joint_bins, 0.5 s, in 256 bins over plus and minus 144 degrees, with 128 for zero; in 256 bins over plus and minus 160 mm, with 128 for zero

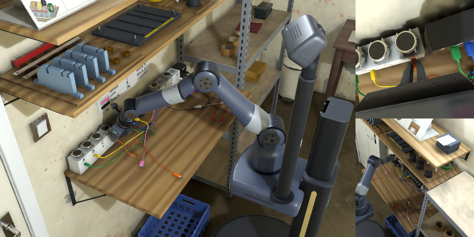R joints -24 52 61 -17 41 35, 685 229 971, 48 0 -88, -1 -100 0, 12. Torso joints 528. Base. Camera -217 1255 2085, 39 -69 -60, -88 -48 -1

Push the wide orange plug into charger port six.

128 127 128 128 128 128 62 128 128 128 128
